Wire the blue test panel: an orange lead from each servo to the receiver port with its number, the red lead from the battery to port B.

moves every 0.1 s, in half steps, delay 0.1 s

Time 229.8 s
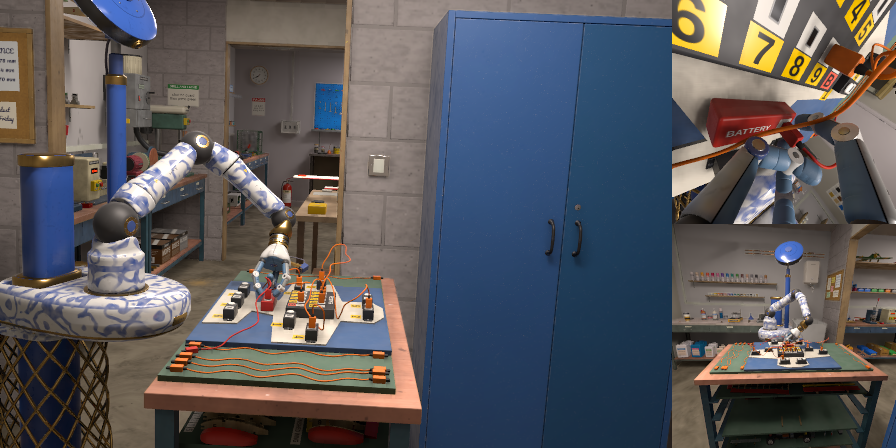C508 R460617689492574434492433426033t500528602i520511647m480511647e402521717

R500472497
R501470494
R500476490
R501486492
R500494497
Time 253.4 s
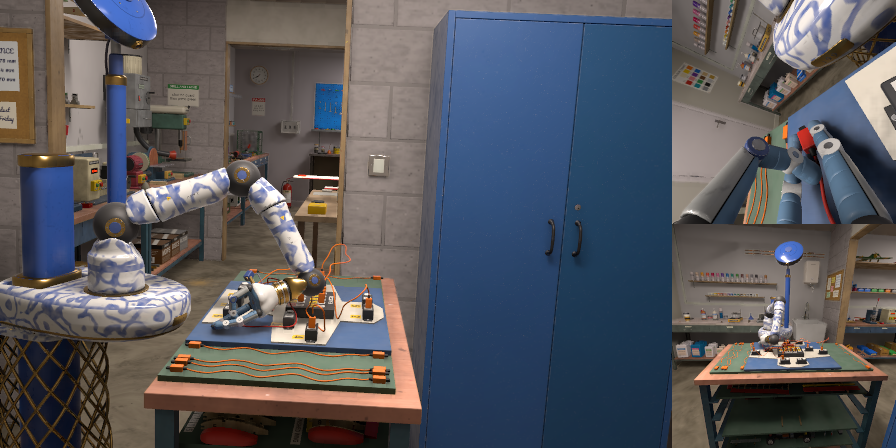C508 R434618636413526458523597511043t500528602i518532656m491523653e441538676

R500508500i487498497
R497506500i487503497m512502496
Ri488506497
Ri489507497m513501496
Ri490508497m513498496
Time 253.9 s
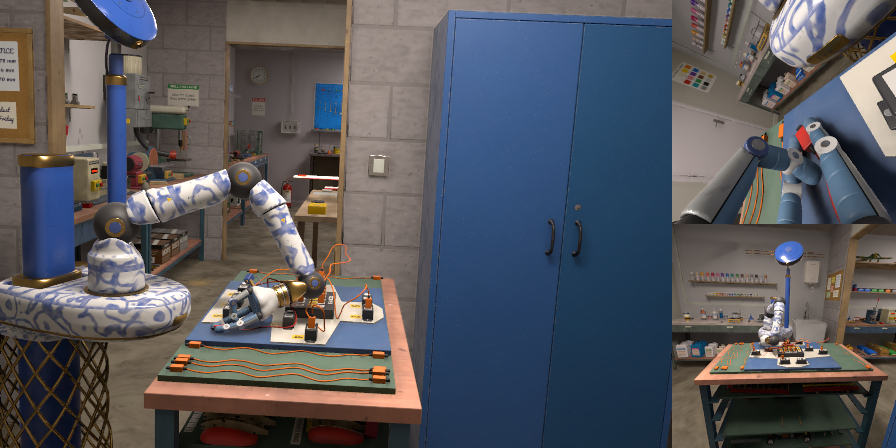C508 R434619636413527458524596512042t500528602i518527657m490525654e441539676

Ri491509497m513497496
Ri492510497m513496496
Ri493511497m513496496
Rm513496496
Ri493511497
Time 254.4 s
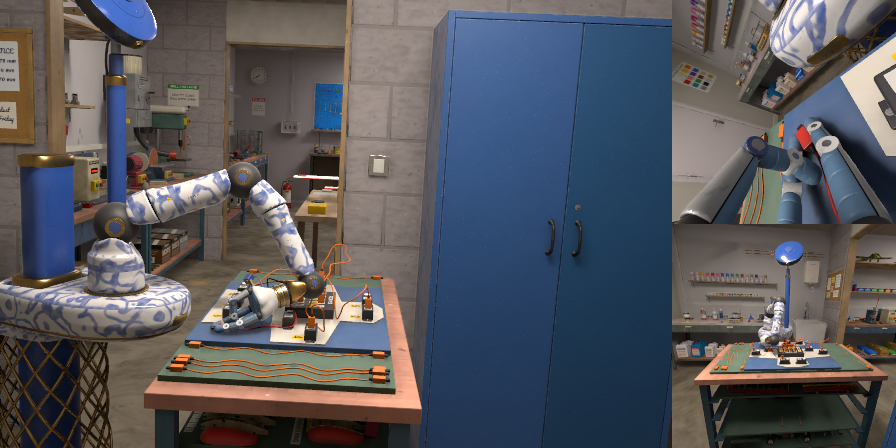C508 R434619636413527458524596512042t500528602i519527656m491523654e441539676

Ri496499499m502500499
Ri513492500m487492501
Ri513492500
Ri513492500m487492501
R500498500i511497499m489496500
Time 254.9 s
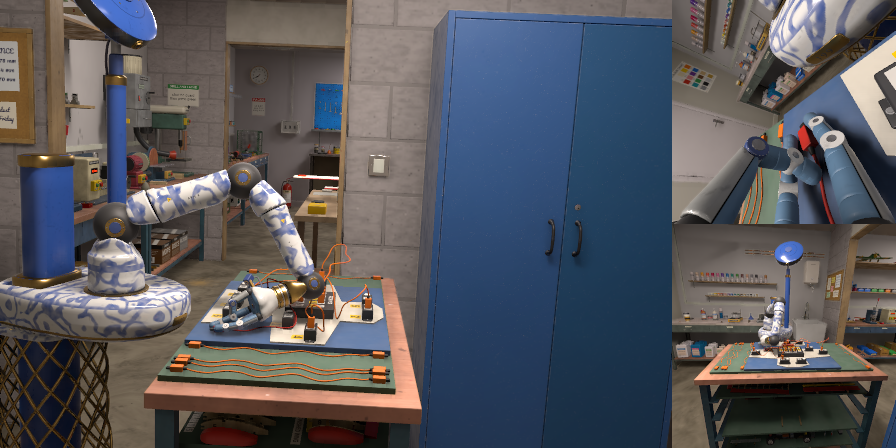C508 R434620636413527458524596512042t500528602i529520656m482515655e441539676

Ri508502498m492501499
Ri504503499m493504499
Ri498502499m494505499
Ri495499499m497503499
Rm500501498
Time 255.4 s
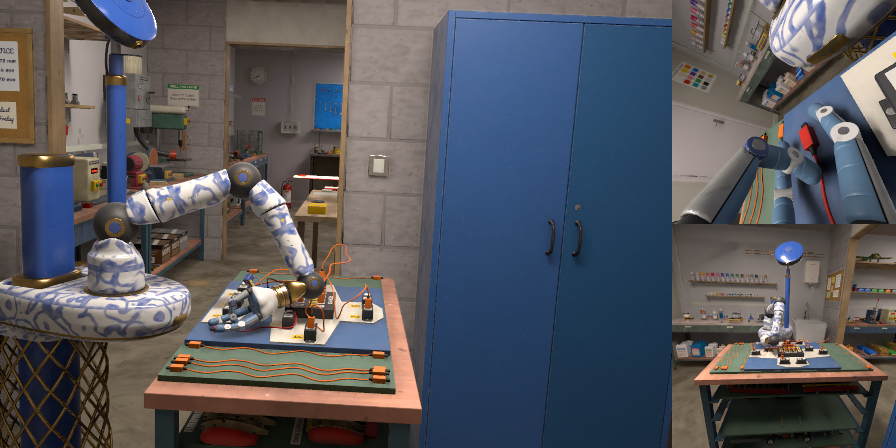C508 R434620636413527458524596512052t500528602i536520655m471516654e441539676

Ri496498498m502499498
Ri496498498m503499498
Ri496498498m504498497
Ri495497498m504498497
R500494500i495497497m504498497
R501486502500500497500i495497497m505497497
R511478507506500485500i496498497
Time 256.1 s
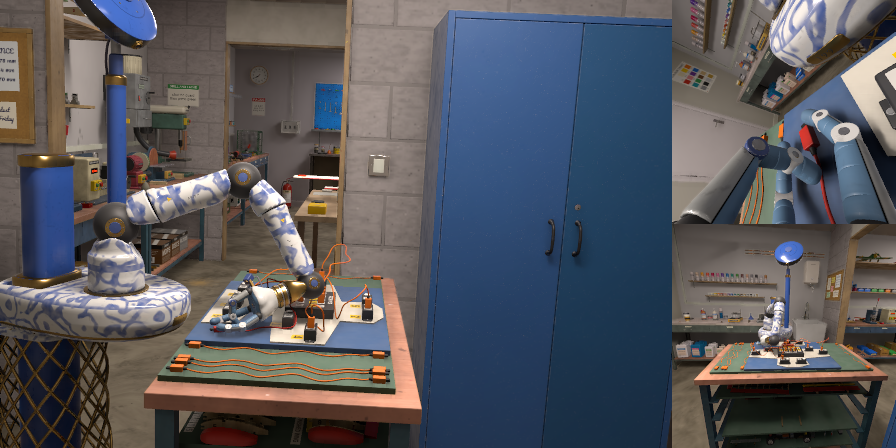C508 R434619636413527458524596512041t500528602i526515651m477513649e441538676

R520476512513500472500i496497497
R529480517520502458500i496498497
R535488521525502449500
R529494517522502454500
R521496514516502466500
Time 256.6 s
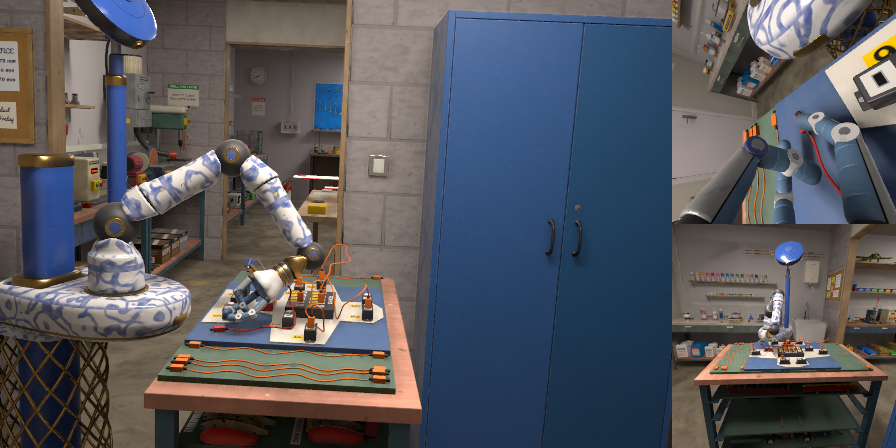C508 R441615640428560465554580525033t500528602i520511646m480511647e430518673

R512498508509502482500
hold
hold
R491510495500508497500
R481520489500518497500
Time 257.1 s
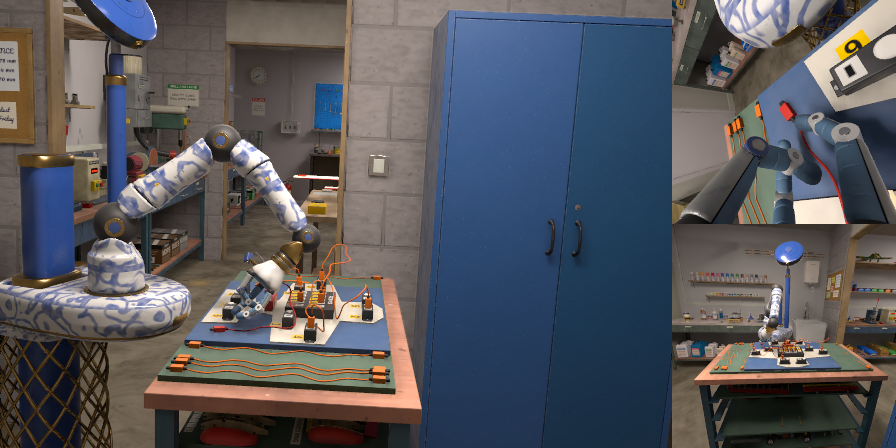C508 R443615642434569469563572529033t500528602i520511646m480511647e428515672

R475528485502526499500
R473532486502526499500
R478528489500518500500
R486520496500508500500
R493514498
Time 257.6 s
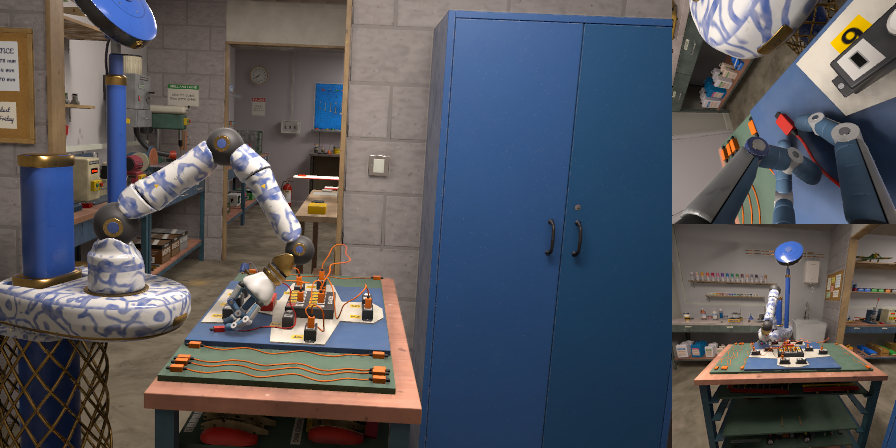C508 R437622639431570482568571517033t500528602i520511646m480511647e430517667

R493510498
Ri500500501
R497504500m499503501
Ri501503502m498505501
Ri502505503m497506502
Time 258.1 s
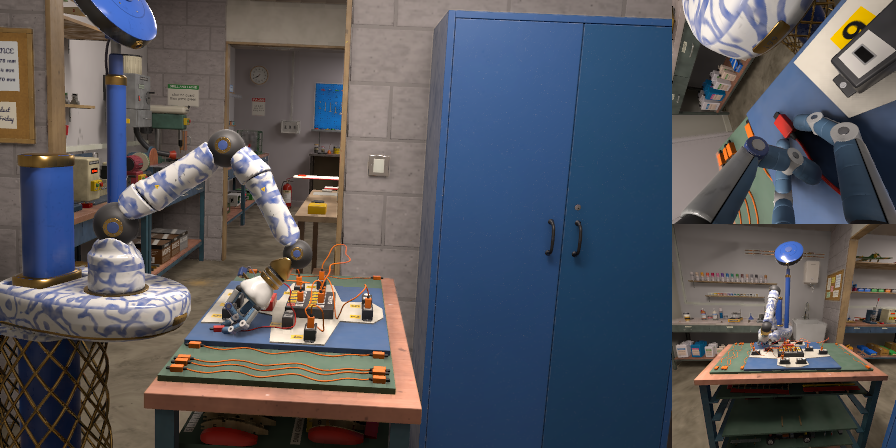C508 R436624639431570483568571516031t500528602i519510646m481509646e431518667

Ri503507503m496508502
R495502497500502503500i504509503m495510503
R491502495499504506500i505511503m495511503
R488504494498506507500
R488508494499504506500i501499499m498499500
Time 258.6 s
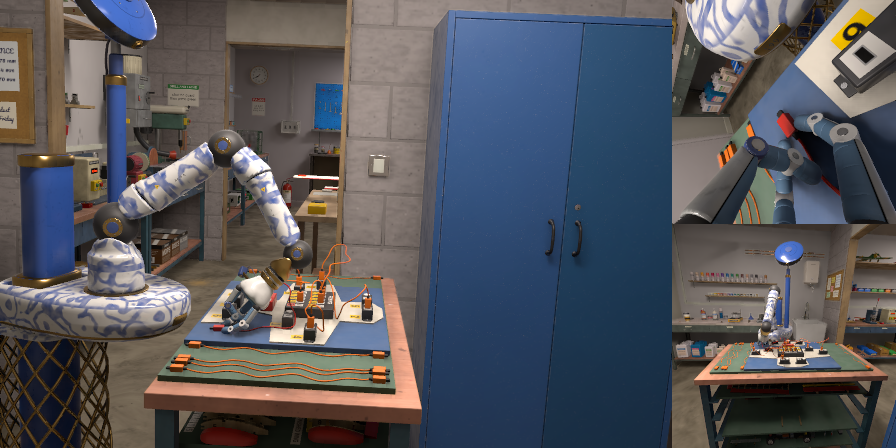C508 R436624639429569484567573515033t500528602i519513647m482513646e432518666

Ri501497499m497496501
Ri501497499m495494501
Rm494497502
Ri501502501m494501503
R497500500500502500500i501505502m496506502
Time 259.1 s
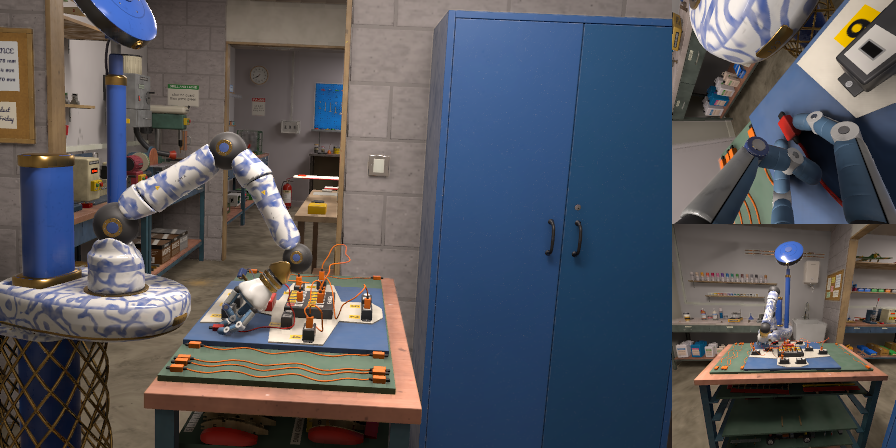C508 R434625638428567485566574514032t500528602i520509646m479507647e432519666

R496500501499514498500i501507503m500510502
R494500502499524496500i501509503m502513500
R495502504499524496500i501511503m503512500
R495506504500518497500i501512502m505511499
Ri502512501m507510499
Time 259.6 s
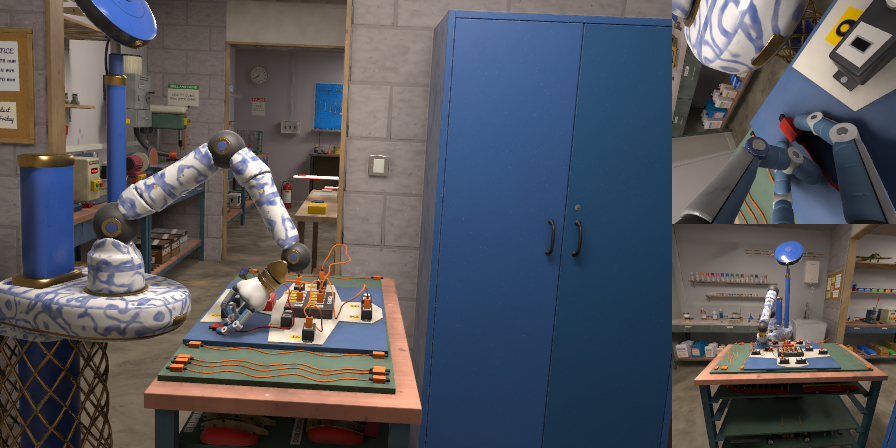C508 R434624639428569494569572505035t500528602i519511647m477511647e432518663

Ri502513501m510508499
hold
R500508503
hold
hold
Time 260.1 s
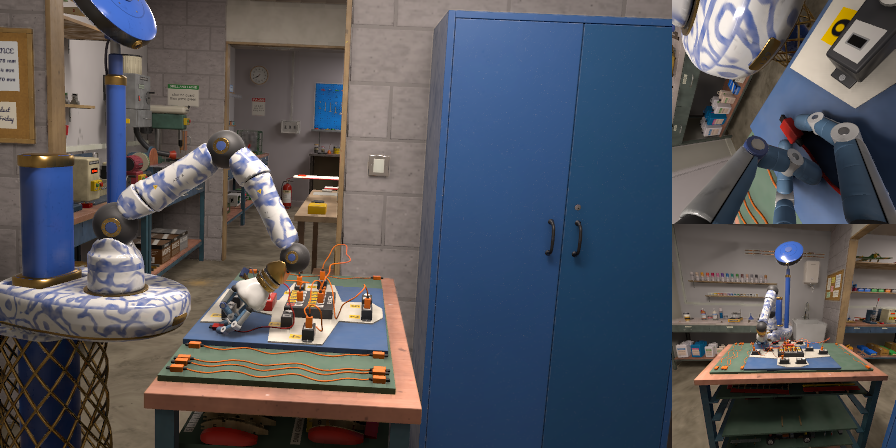C508 R433624639428569497569572502032t500528602i520511647m483512645e432518662

hold
hold
Ri493497501m505494501
hold
hold
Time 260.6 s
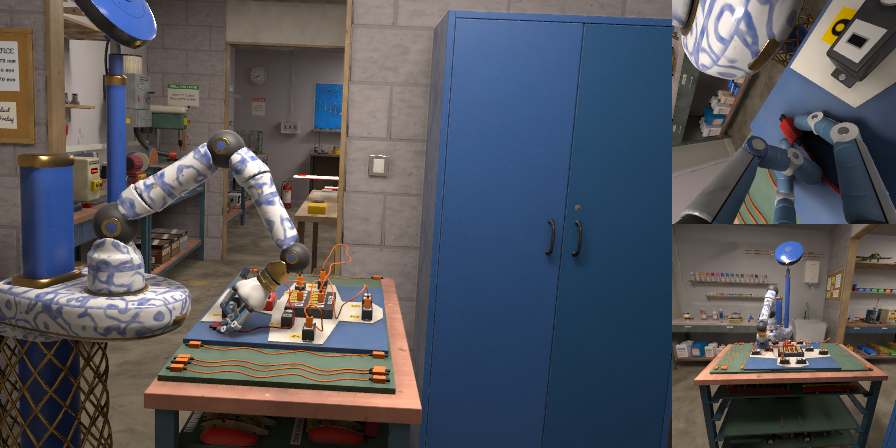C508 R434624639428569497569572502029t500528602i519509647m485510646e432518662

Ri497501501m502498501
Ri499503502
Ri499502502
Ri500502502m503499501
Ri500502502
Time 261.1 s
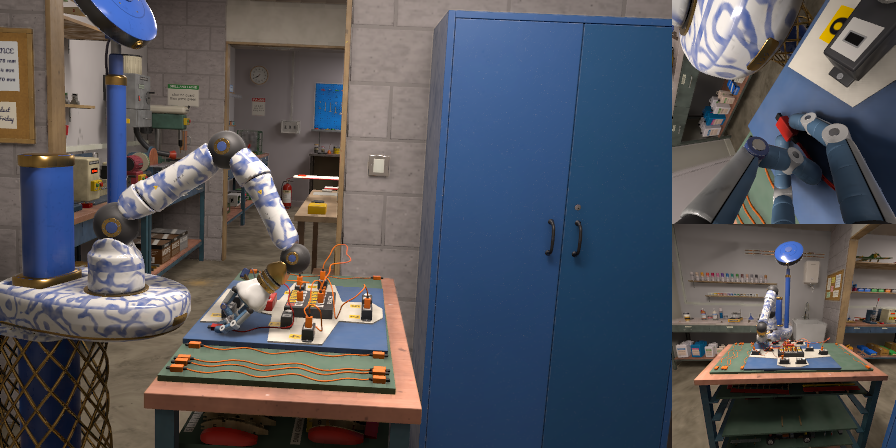C508 R434625639428569497569572502025t500528602i517506649m486506648e432518662

Ri501502502
Rm502499500
Ri501502502m502499500
Ri501502502m502499501
Ri502502503
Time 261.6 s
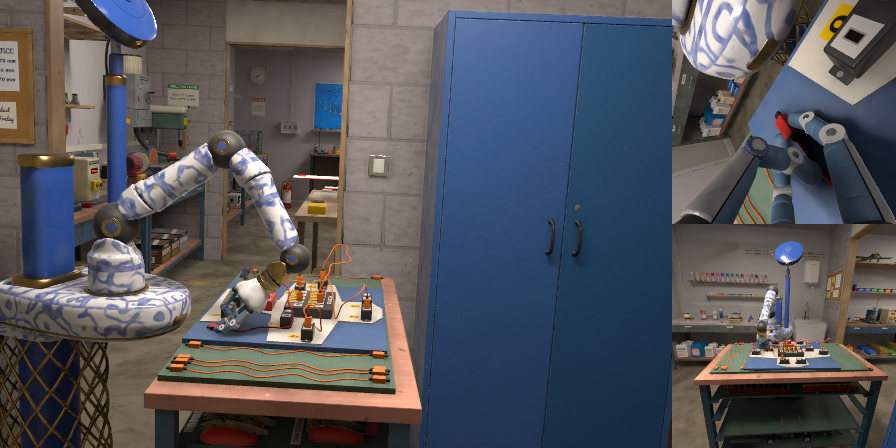C508 R434625639428569497569572502024t500528602i517504650m486504649e432518662

Ri503502503m501499501
hold
Ri504502502m500499501
Ri504502502
Ri495506498m509499495
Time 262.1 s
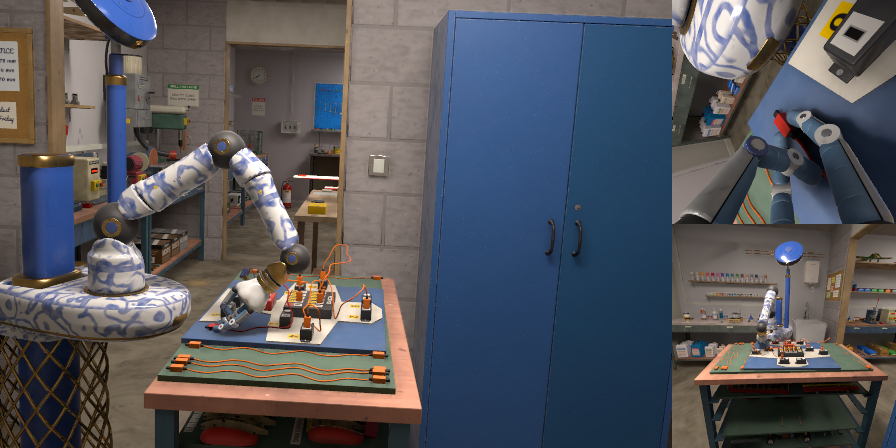C508 R434625639428569497569572502025t500528602i518502652m487502651e432518662

Ri486503495m510502496
Rm508502497
Ri486503497m505502499
Rm506500498
hold
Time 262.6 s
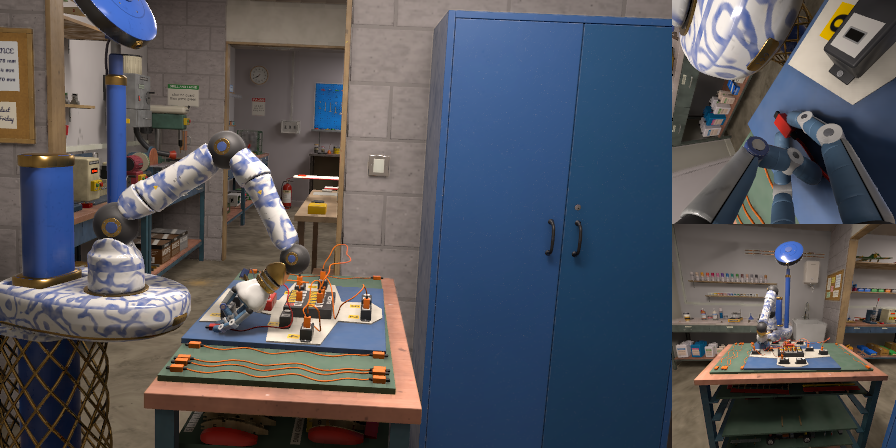C508 R433625639428569497569572502023t500528602i517502651m489503650e432518662

Ri488503497m507500497
Ri489504497m508499497
hold
hold
Ri488502495m508500496
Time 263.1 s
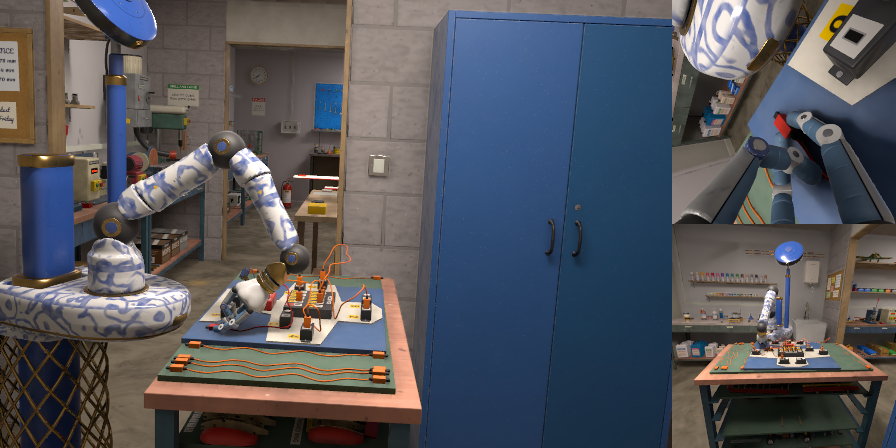C508 R433625639428569497569572502023t500528602i517503650m488503649e432518662

Ri486502495m508501496
hold
Ri487502496
hold
hold
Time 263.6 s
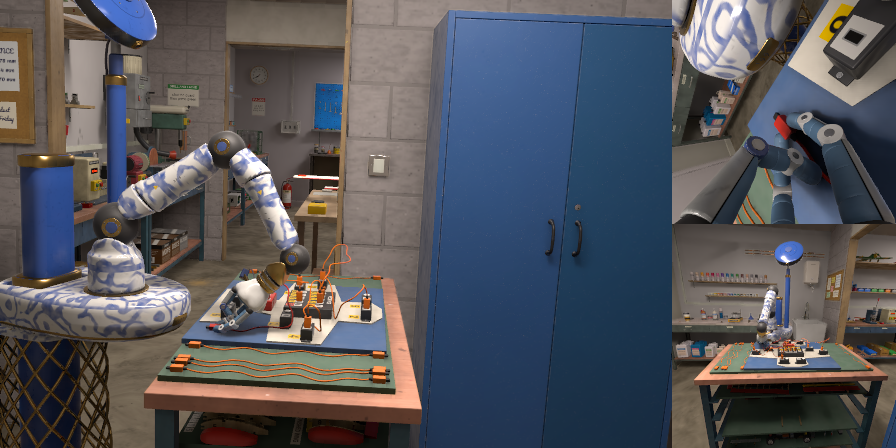C508 R433625639428569497569572502023t500528602i516503650m487504649e432518662

hold
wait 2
R500496500
R499490498
R499474498e488486507
R500458500502500499500
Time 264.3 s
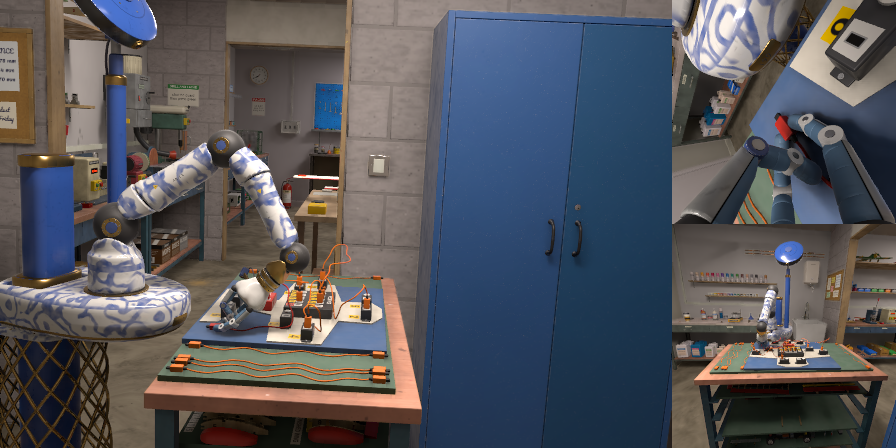C508 R433622639428569497569572502023t500528602i515506650m486505649e431517663

R503440503507498497500
R504424502515494493500
R509414505526488487500
R518412513533484481500
R530416522542480476500
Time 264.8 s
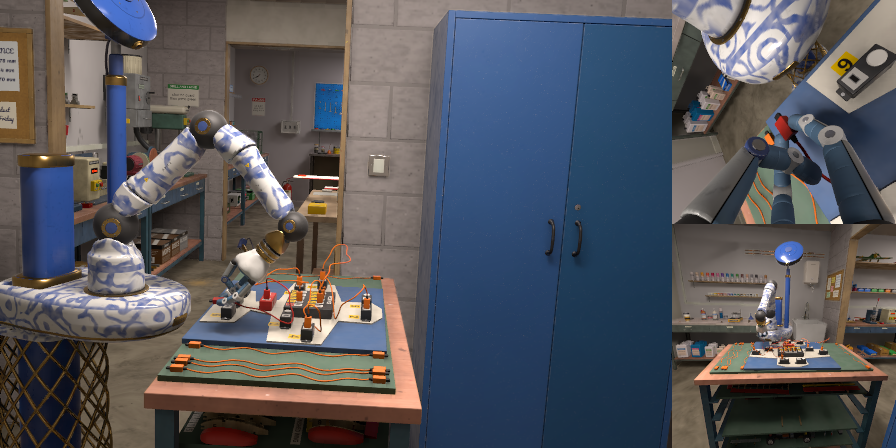C508 R435605640434575503574565516023t500528602i515506650m486505649e421506661

R540424527549476471500
R548434533552472466500
R555444540551472461500
R561456543549470458500
R565468545546470455500
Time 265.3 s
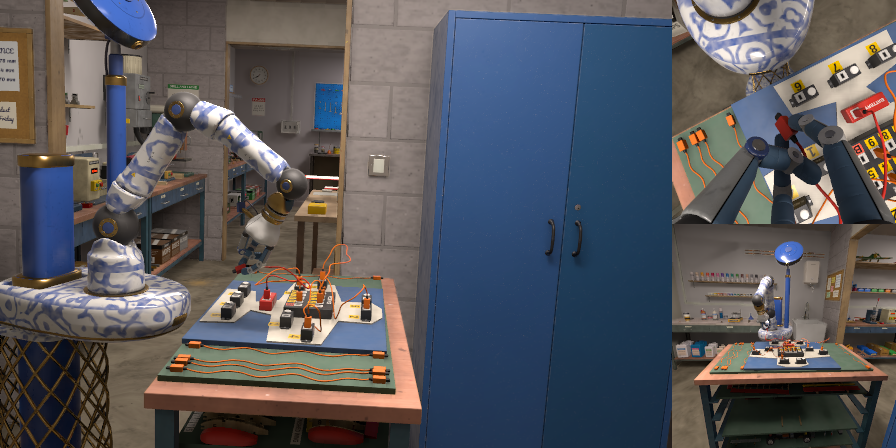C508 R449586651459587527578519559023t500528602i515506650m486505649e406495654

R567480548545470454500
R569488550542470453500
R571498550539470450500
R571508550538470446500e511506488
R565520545534472444500
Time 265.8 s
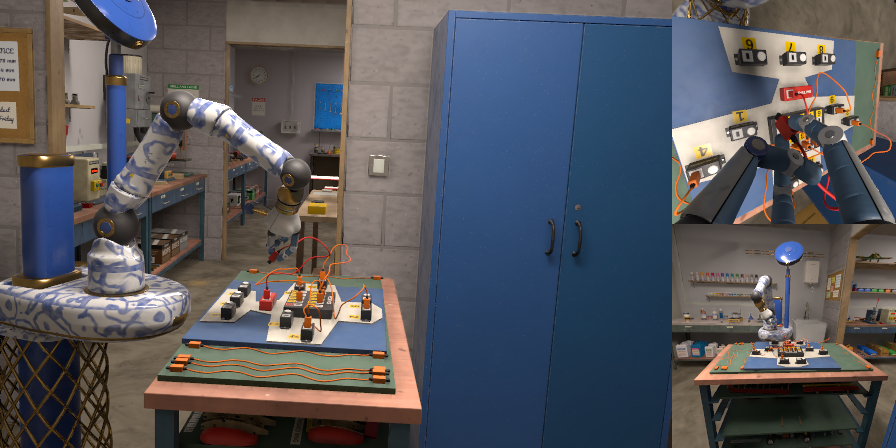C508 R467583663483586548557469576023t500528602i515506650m486505649e406495651

R557532542530474445500
R545550530525478449500
R533566522522482457500
R518576513515488467500
R509580508510492477500
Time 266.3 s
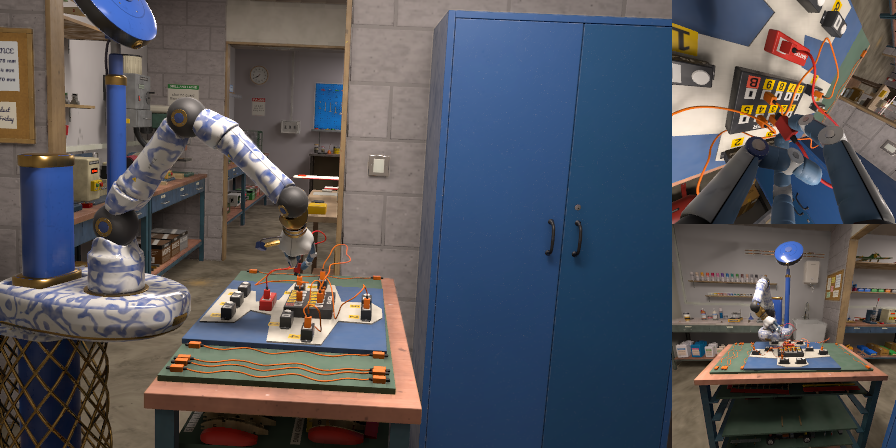C508 R480595672506575566518434573023t500528602i515506650m486505649e411499645

R503572503506496485500
R500556500
R499538498
R499522498
R500512500
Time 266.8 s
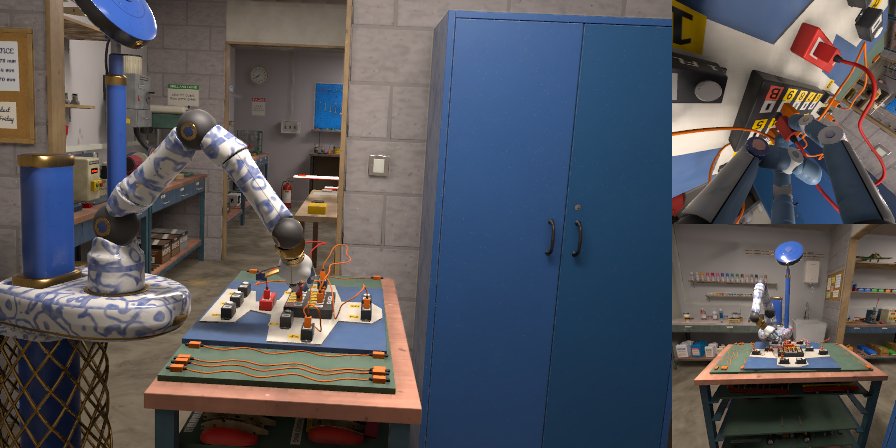C508 R481610673510572569509430571023t500528602i515506650m486505649e418507639

hold
hold
hold
hold
hold
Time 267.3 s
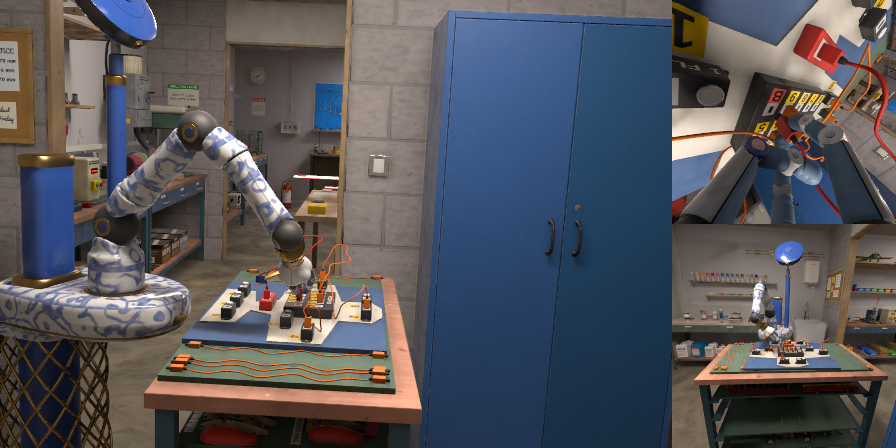C508 R481610673510572569510430571023t500528602i515506650m486505649e419507639

hold
hold
hold
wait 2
Ri490497495m512497494
Ri487495494m514495493
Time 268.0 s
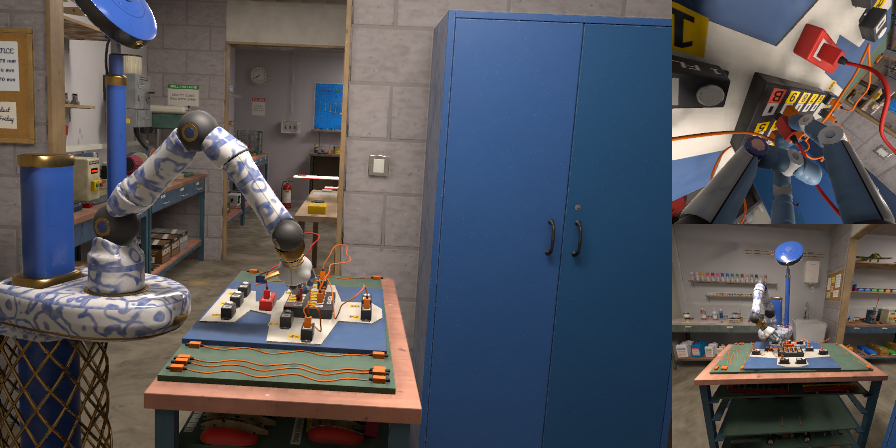C508 R481610673510572569510430571023t500528602i515506650m486505649e419507639

hold
Rm512498495
Ri486497494m511501496
hold
hold
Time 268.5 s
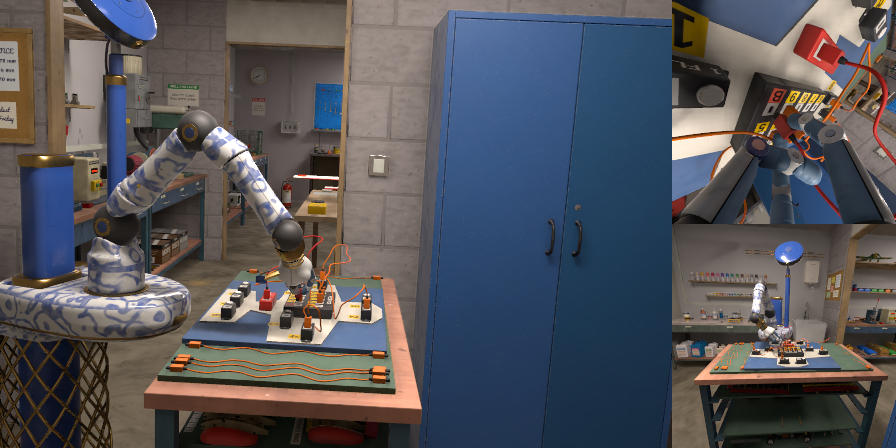C508 R481610673510572569510430571022t500528602i516504650m488501647e419507639

hold
hold
hold
hold
hold
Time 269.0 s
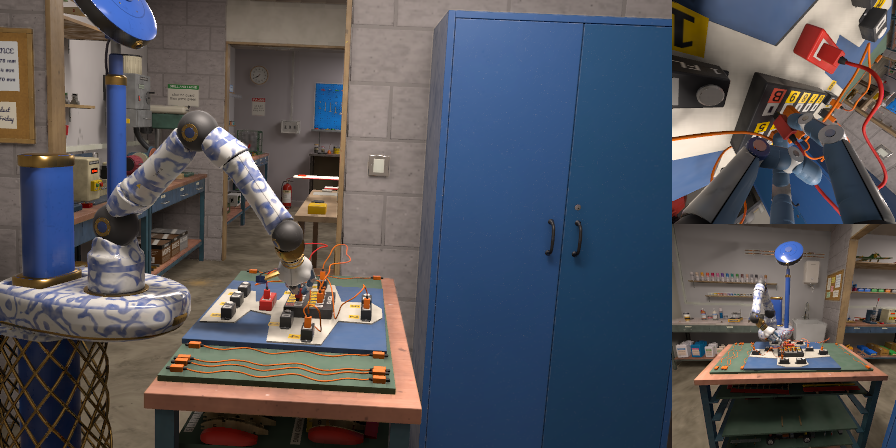C508 R481610673510572569510430571022t500528602i515504650m488502647e419507639

hold
R500502500498492494500
R498506501497484487500
R498508501497482484500
R500506500497484487500
R501508502498488491500
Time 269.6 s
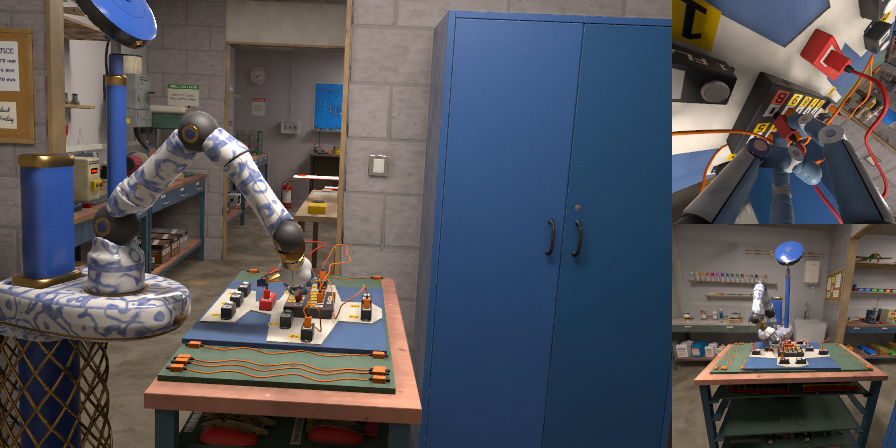C508 R480612673509572568496432573022t500528602i515504650m488502647e419508638

R501510502
R500514500500500500500e508506504
R499514498
R497516500
R499518498
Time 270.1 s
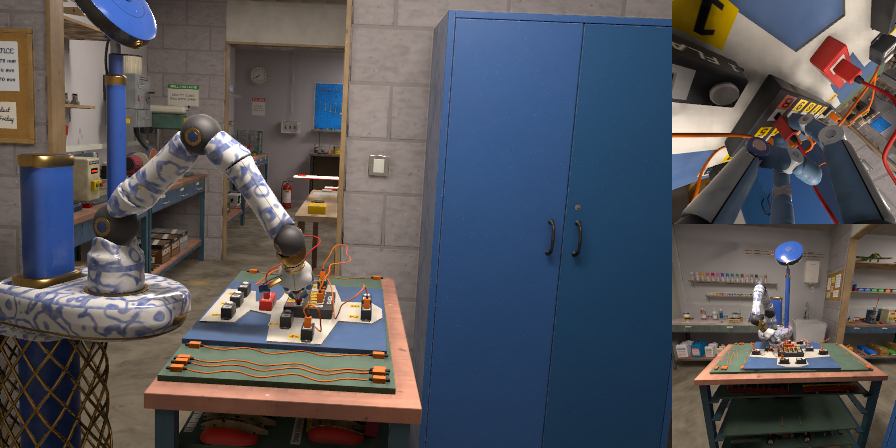C508 R480614673509572568492432573022t500528602i515506650m487503648e421509638

R500518497
R502516499
R500512500
hold
R500500500
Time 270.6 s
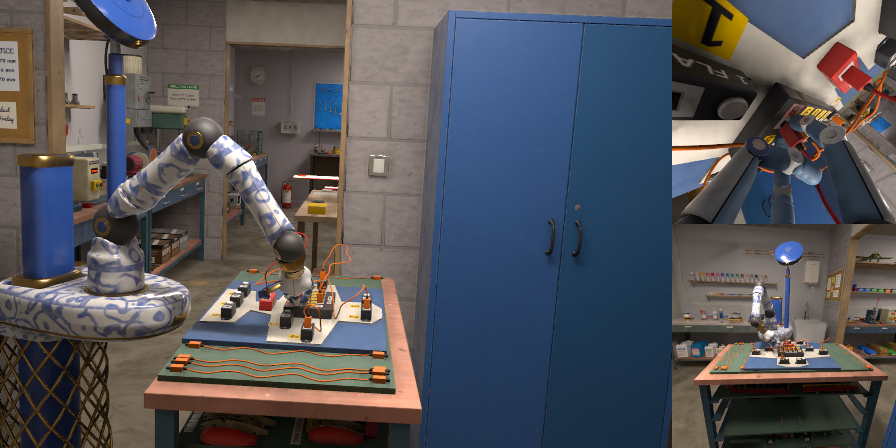C508 R480617673509572569492432573023t500528602i514507650m487504648e422511637

R500496500
hold
R500498500
hold
hold
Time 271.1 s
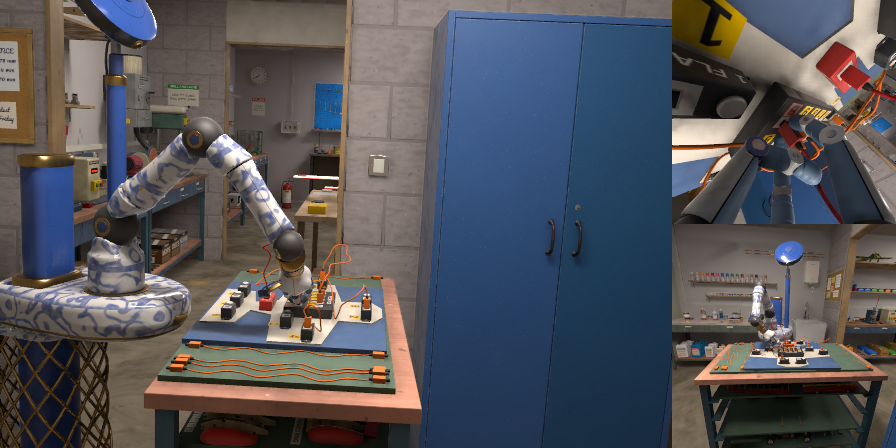C508 R480617673509573568492432573023t500528602i515506649m487503648e422510638

hold
hold
hold
hold
hold
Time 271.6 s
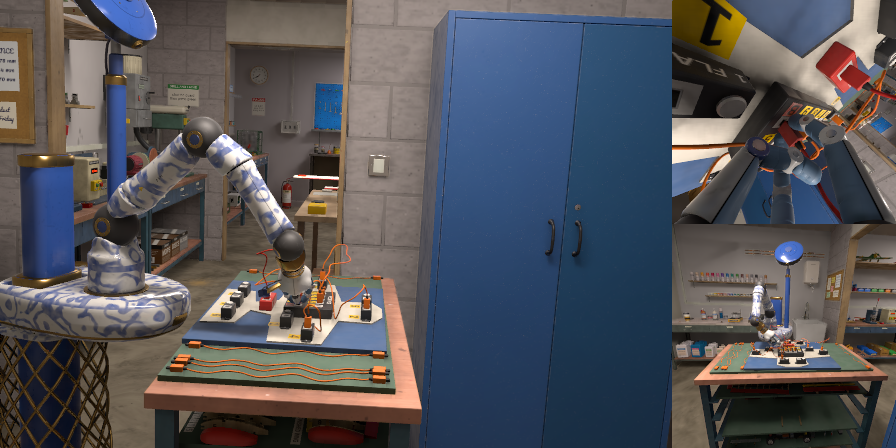C508 R480617673509573568492432573022t500528602i515506649m487503648e422510638

hold
R500496500
R500486500
R498474501
R496472501
R494476502
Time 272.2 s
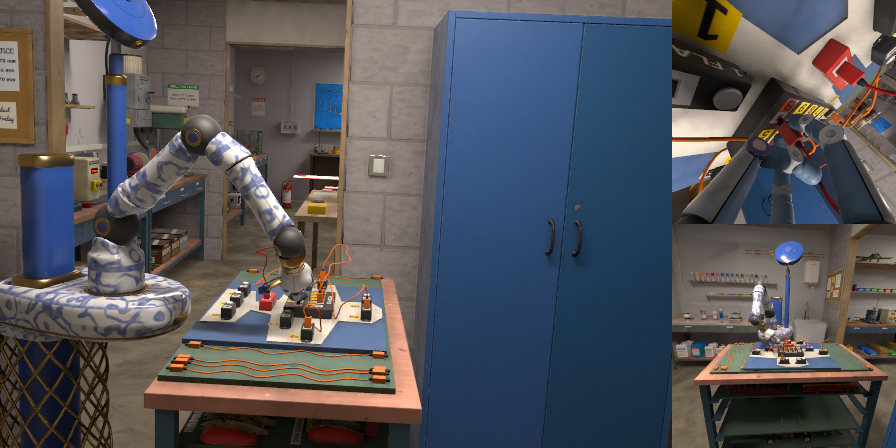C508 R480613673509573568492432573022t500528602i515505649m487503648e420508639

R495486504
hold
R500498500
hold
hold
